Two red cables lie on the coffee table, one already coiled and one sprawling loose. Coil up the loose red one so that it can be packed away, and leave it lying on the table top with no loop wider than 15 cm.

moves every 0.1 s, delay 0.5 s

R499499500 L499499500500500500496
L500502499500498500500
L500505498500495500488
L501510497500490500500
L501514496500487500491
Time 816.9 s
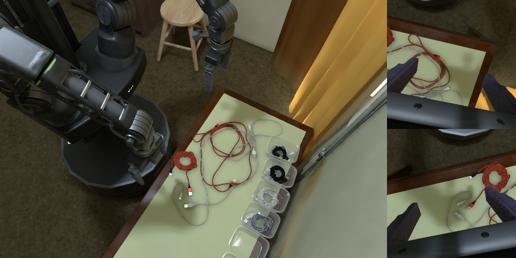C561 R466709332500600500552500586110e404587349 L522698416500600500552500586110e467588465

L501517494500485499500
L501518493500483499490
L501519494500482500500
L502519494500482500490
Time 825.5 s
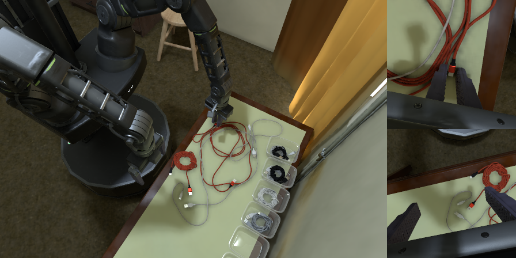C561 R466709332500600500552500586110e404587349 L526760403500600500425500566017e493618428

L499499501500500500483
hold
L500500500
hold
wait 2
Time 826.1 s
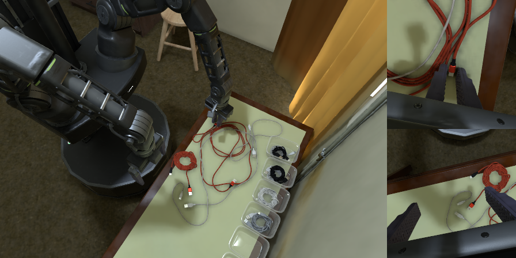C561 R466709332500600500552500586110e404587349 L526760403500600500425500566018e493618428

hold
hold
R503492503504501497496 L499488500
R508485506508502494488 L499476500
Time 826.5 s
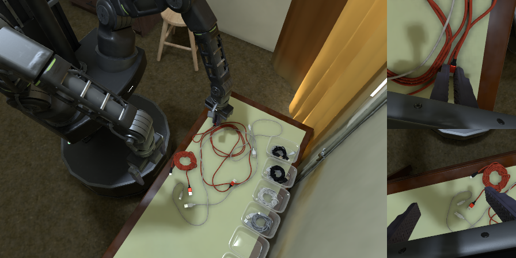C561 R466709332500600500552500586110e404587349 L526760403500600500425500566010e493618428

R511477510512504491500 L499465500
R515471513516505489479 L501459500499499500500
R518465514519505487500 L502457498498497501500
R520462514520505485477 L504457495496495503500
R521460514521505485500 L508455489491490505500
R521459515521506485486 L512453484487485507500
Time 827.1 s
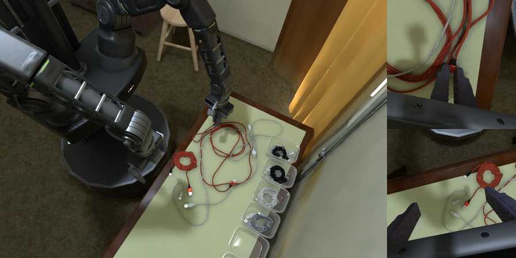C561 R469705334506599508553490584110e398586347 L526753403500600500425500566010e489611430

R521459515521506485500 L515452481484482508500
R521459515521505485490 L516451481483481508500
R523459516520505484500 L517451480483481508500
R524460519520506485500 L517451480483480508500
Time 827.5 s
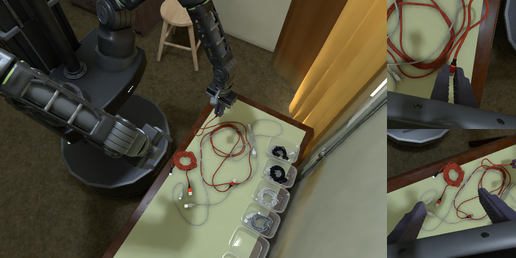C561 R477690340527590534554457572080e389586343 L528734402498600495421502561010e484602440

R527462524520506486500 L517450480482480508500
R531465529520505486500 L517449480482481507500
R534467533519505486500 L518449481483481507500
R536468536519505486500 L518448481483481508500
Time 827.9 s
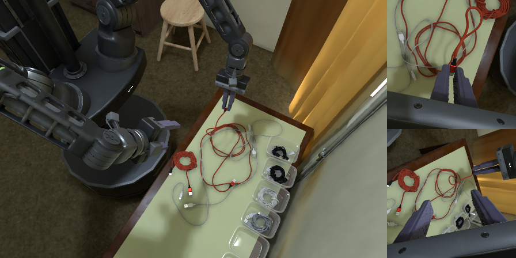C561 R487672346549568555546426550061e386586341 L534713393492595470407503536010e482598452

R536468537519505486500 L514446485484484507500
R536469537518506487500 L509443489485488505500
R533472534517505488500 L502440493487493503500
R529475531515504489500e528506505 L498437496488497503500
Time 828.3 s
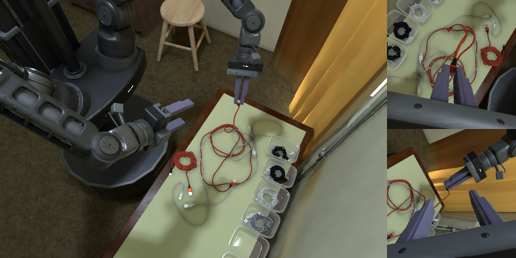C561 R500655357565537566531407522061e389587341 L542691384494583445400498507010e479595458

R522480524512504491500e523505506 L496436497489499502500
R515487517508503494500 L495436499489499502500
R507493509505502497500 L495435498489499502500
L495436498489499502500
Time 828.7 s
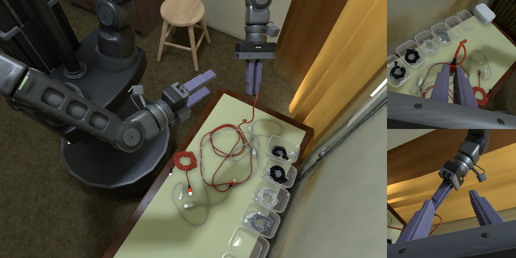C561 R516642372574506566513401494061e399589340 L548667378501568427402487486010e474592464

L492439496489499501500
R499500500 L488446493490499500500
L476466483494501499500
L463485474497502497500
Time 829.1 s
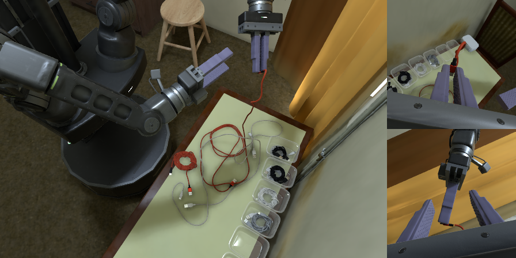C561 R525634381577487562501402479061e407590342 L546638377501555417403481486010e468589468

L455497470498502495500
L453502474498502495500
L458504491495502494500
L463504510492502493500
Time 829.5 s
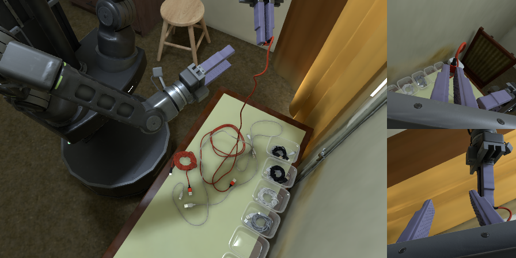C561 R525634381577486562500403478061e407590342 L542614375502542409403478488010e462587470

L467503525490503492500
L470504532489503491500
L474510530488503492500
L478519525489503494500
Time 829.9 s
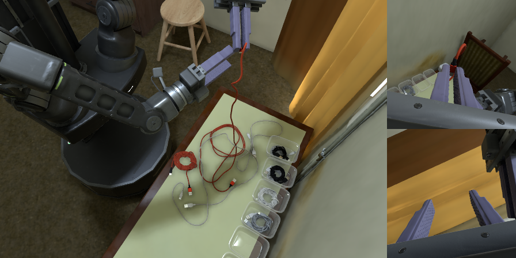C561 R525634381577486562500403478061e407590342 L523613363502539408402484492010e451585476

L485530517491502497500
L491538511491501499500
L493542508492501500500
L494542506493500500500
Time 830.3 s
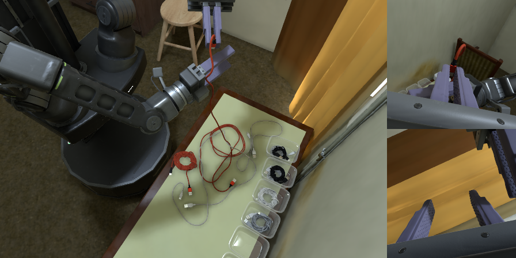C561 R525634381577486562500403478061e407590342 L510615374503523403400496496010e436586487

L495534505494500499500
L497525504496500499516
L498513502
hold
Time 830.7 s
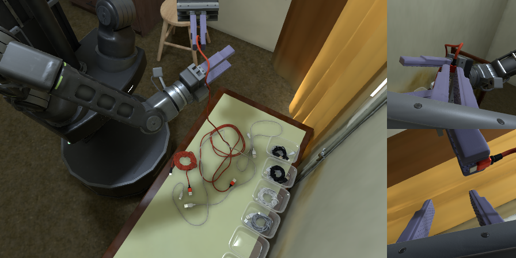C561 R525634381577486562500403478061e407591342 L504630381502508400400500498010e439586487

L498500501
hold
hold
L499500501500500500505
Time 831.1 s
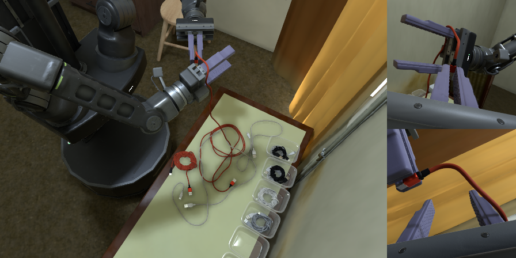C561 R526634382577486562500402478061e407590342 L503644383502500400400500498010e448586482

L499502507
L499507515500500500506
L500516519
L501526518500501500504
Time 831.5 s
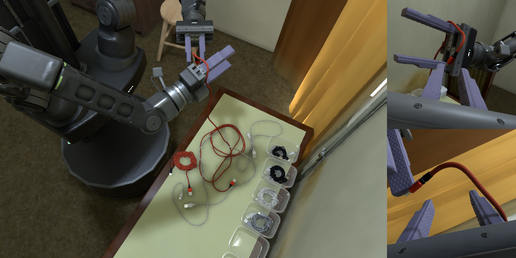C561 R525634381577486562500403478061e407590342 L502644383502500400400500498026e448586482

L503538513
L505548507500500500505
L506553504e559521480
L506554504500500500505e558531493
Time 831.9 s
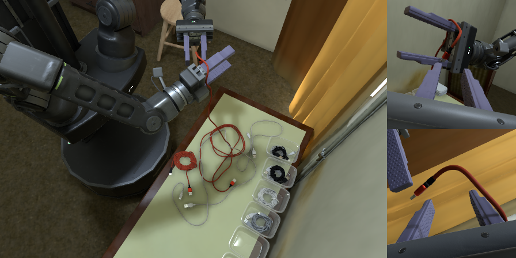C561 R525634381577486562500403478061e407590342 L502646388502500400400500498037e449586482

L506554505e553539502
L505553504500500500504e546543507
L504548503e536542511
L504541503e526538514
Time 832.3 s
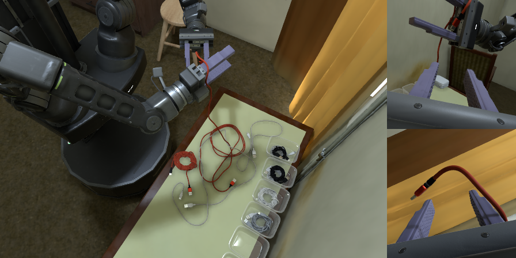C561 R526634381577486562500403478061e407590342 L505665392502500400400500498046e470591473

L503532502e517530514
L502522502e510521512
L501511501e504511507
hold
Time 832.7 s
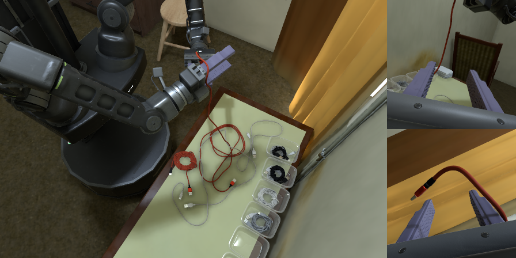C561 R526634381577486562500403478061e407590342 L507689394502499400400500498055e491610476

hold
L499499500
hold
hold
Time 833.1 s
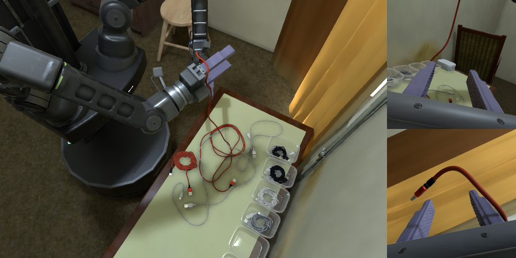C561 R526634382577486562500403478061e407590342 L509701395502499400400500498055e496620481

R498498500
hold
hold
hold
L503499491e502503501
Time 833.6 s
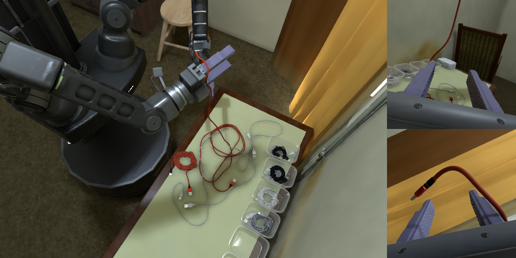C561 R526634381577486562500403478061e407591342 L509702395502500400400500498055e496620481

L508499480500500499496e503507503
L512500471e505511503
L514500465500500500493e508512497
L516499463
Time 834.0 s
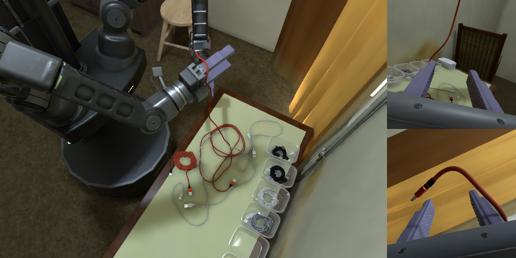C561 R525634382577486562500403478061e406590342 L509702395502500400400500498055e496620481

L515499464
L512499470
L509499478
L504499489
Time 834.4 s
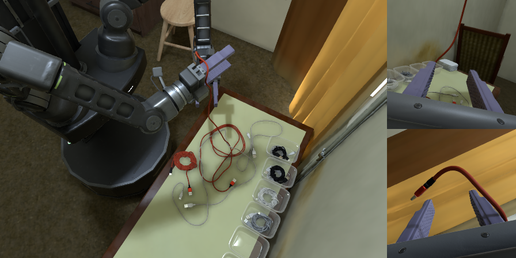C561 R525634382577486562500403478061e407590342 L514702383501500400400500499054e498624481

L500499497
L499499500
hold
L499500499500500500495
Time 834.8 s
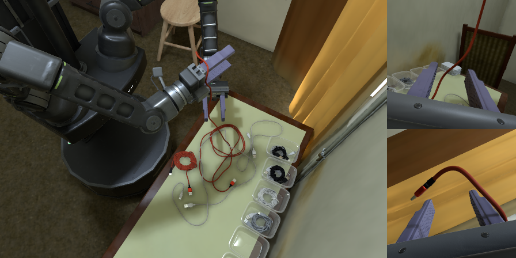C561 R525634381577486562500403478061e407590342 L520702370501500400400500499048e502628475

L499499493
L499499487500500500492
L498499485
L498499487
L499499493
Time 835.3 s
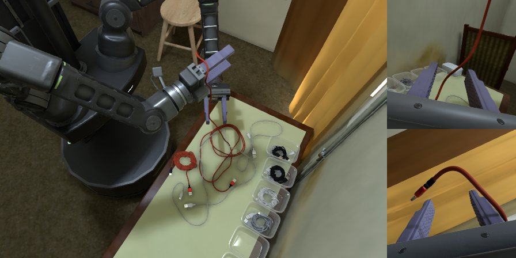C561 R525634381577486562500403478061e407590342 L520702369502500400400500498048e502628474

L499499498
hold
L499499500500500500460
hold
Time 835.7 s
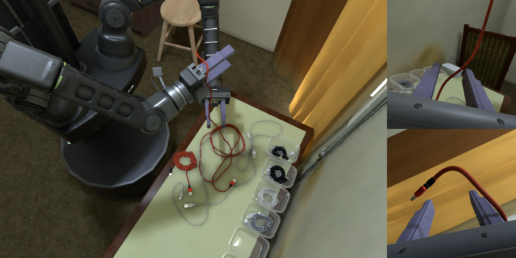C561 R525634381577486562500403478061e407590342 L520702364501500400400500499040e503629472

hold
hold
hold
hold
hold
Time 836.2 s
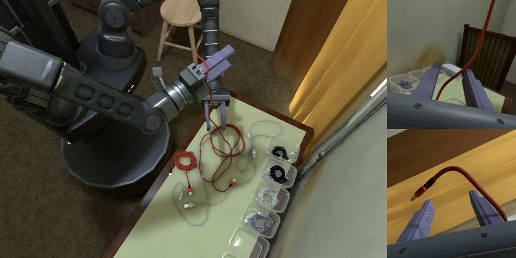C561 R525634381577486562500403478061e407590342 L520702363502500400400500498039e503629471

hold
hold
hold
hold
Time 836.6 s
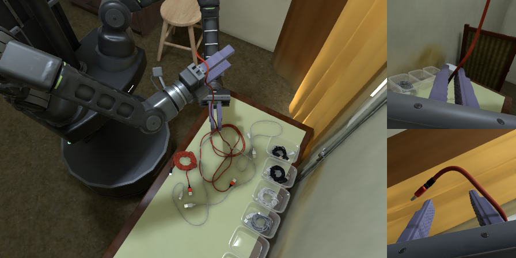C561 R525634381577486562500403478061e407590342 L520702363502500400400500498004e503629471

L500491505501499493500
L501481510502497486500
L503471515502496479500
L504464519503495474500
L505458523503494470500
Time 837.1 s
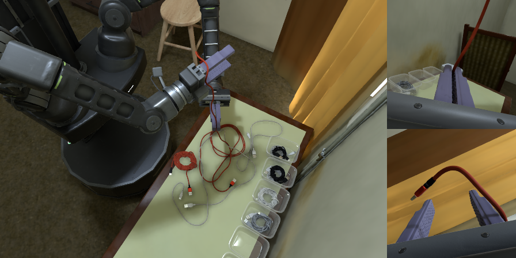C561 R525634381577486562500403478061e407590342 L520702363502500400400500498003e503629471

R499499500500499500500 L505454524503494467500
L502452525503494466500
L497450525504495466500
L491448525505498466500
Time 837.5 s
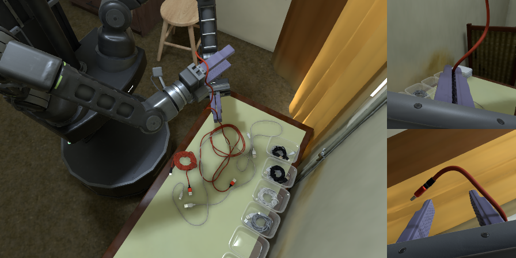C561 R525634382577486562500403478061e407590342 L522690369508502400405530493003e496616476

L486446523505500468500
L487444516504501472500
L490442508503503476500
R499500500499500500497 L494440500503504480500
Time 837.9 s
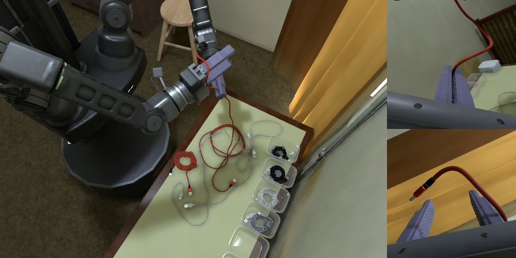C561 R525634382577486563501403478061e407590342 L523669381519501402433573488003e477598480

L497440494502505483500
L501444487501506487500
R499499500500500500509 L507451482501506491500
L513462475501506496500
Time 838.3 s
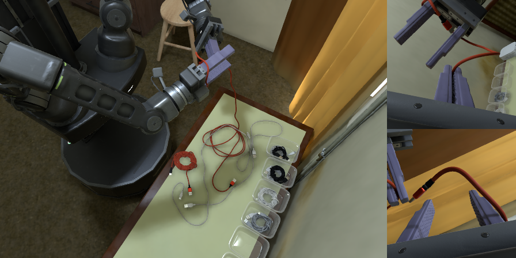C561 R525634382577486563500403478061e407590342 L518645388518501402470595495003e451585478

L516474468502506500500
L514488464503504504500
L508498463505502509500
R497499501500497499500 L499504465506500515500
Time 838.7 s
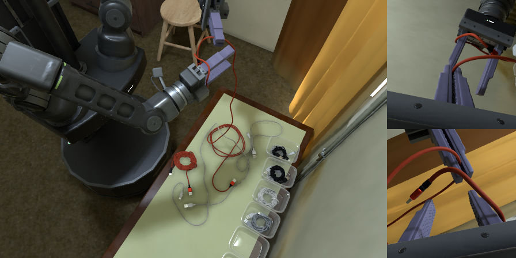C561 R525634381577487563501402478058e407590342 L520619381508502400491600501003e441583476

R496499502500492499500 L495507470507499521500
R495499503500487500500 L497509479506501527500
R494499504500483500500 L501510488505504531500
R493500504500481500500e519516489 L505510495505507533500
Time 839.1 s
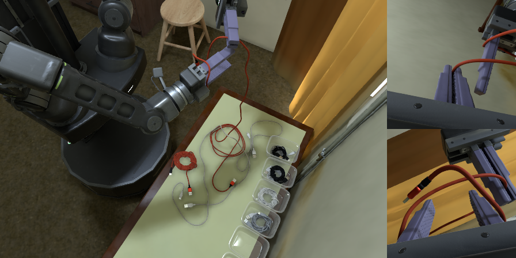C561 R525634381577487563501402478060e407590342 L525615367501507400485599507003e454585476

R493500504500482500500e518519485 L508509498504507533500
R493500503500486500500e514516487 L508508499503506530500
R494499503500490500500e511511491 L506506500502505525500
R495499503500494499500 L504502500501503514500
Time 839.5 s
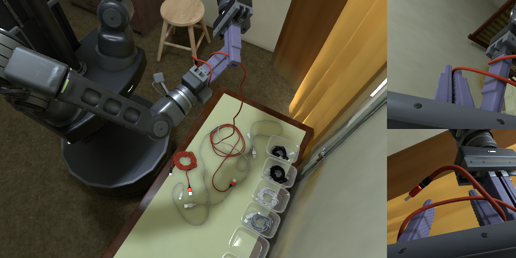C561 R524634383564486575504402479060e412593340 L524618358494516401449584516003e462587474

hold
L501498499500499501500
hold
hold
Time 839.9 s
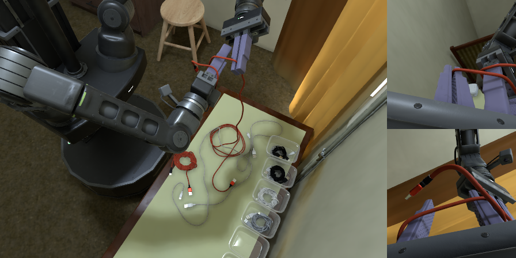C561 R522634383546487588510403480060e418600335 L527622357477515404420553528003e475594471

hold
R497500504499502497500 L503498500500498500517
R496501505e496499497 L505498499499498501500
Re496500497 L506501500499498506500
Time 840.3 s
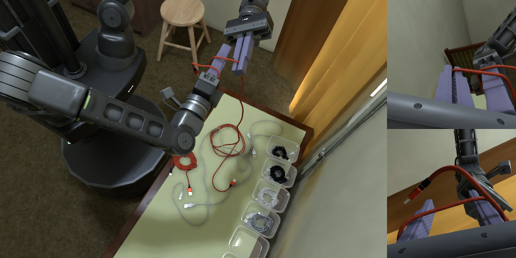C561 R522634383544486589511403480060e419601334 L527623357475514404418550529003e477595470

L508505500500497512500
L507510501500497519500
L507515502499497524500e515512503
L510521502499497527500
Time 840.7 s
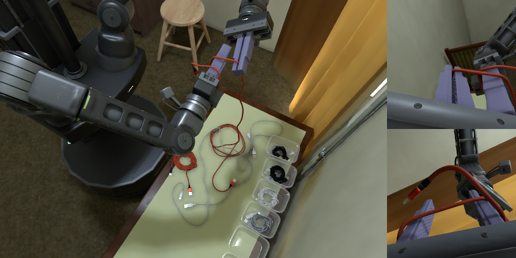C561 R522634383545486588510403480060e418601334 L527623357475514404418549529004e477595471

L512527503500497527500
L508539502500498518500
L501550501500499507500
L497557501500499502500
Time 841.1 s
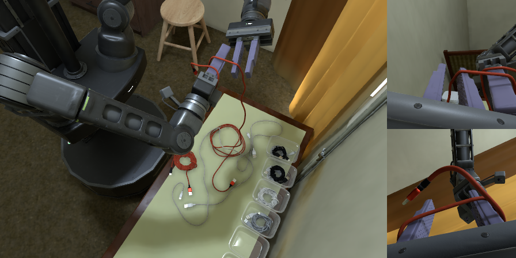C561 R521634384545486588510403480060e418601333 L529627358474507404407526527023e481598471

L495558500
L495558499
L494559499
L493558499
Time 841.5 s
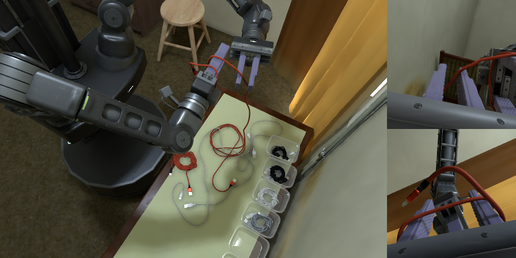C561 R521634384545486588508402480059e418600334 L533647358476500403403500524021e489606471

L493557499
L494553499
L495546499
L496535500
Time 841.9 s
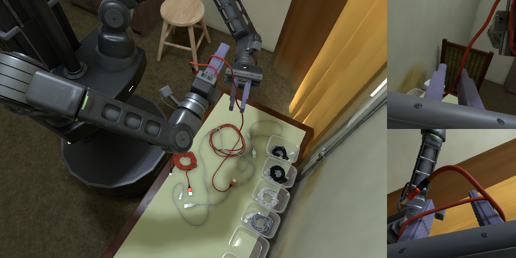C561 R521634384545486588508402480059e418600334 L531670358476500403403500524020e498619470

L497524500
L498513500
hold
hold
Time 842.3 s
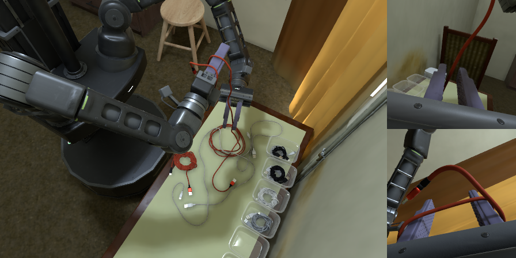C561 R521634384545486588508402480059e418600334 L529694358476500403403499524020e506634468

hold
L502499511500500500508
L504499523500500500522
R499499501 L507499533
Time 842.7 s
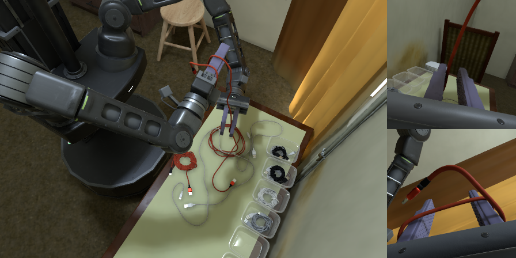C561 R521634384545486588508402480060e418600334 L528701358476500403403500524020e507639468

L508498538500500500530
L507498534
L505499525e497503514
L502499513
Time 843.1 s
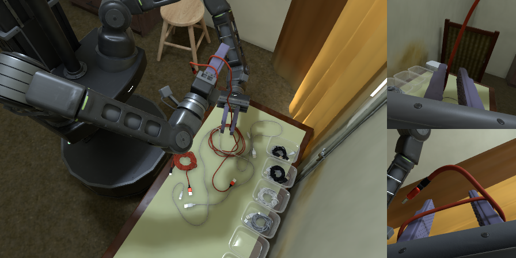C561 R521634384545486588508402480060e418600334 L529701363477500403403499523020e506638470

hold
hold
hold
hold
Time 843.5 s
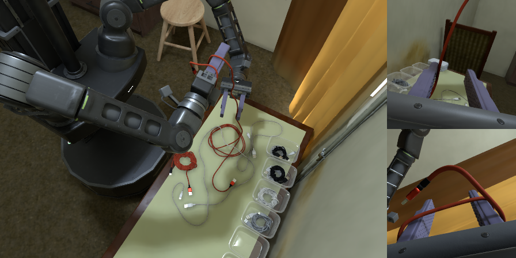C561 R521634385545486588508402480060e418600334 L533701377477500403403499523050e505637477

hold
hold
hold
hold
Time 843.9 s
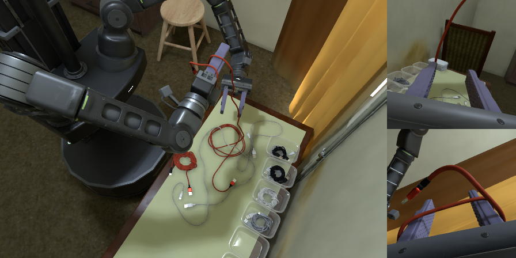C561 R521634385545486588508402480060e418600334 L533701378477500403403499523050e504637478

hold
hold
hold
hold
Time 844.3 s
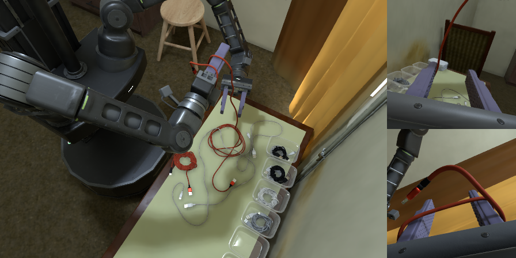C561 R521634385545486588508402480060e418600334 L533701378477500403403499523050e504637478

hold
hold
hold
hold
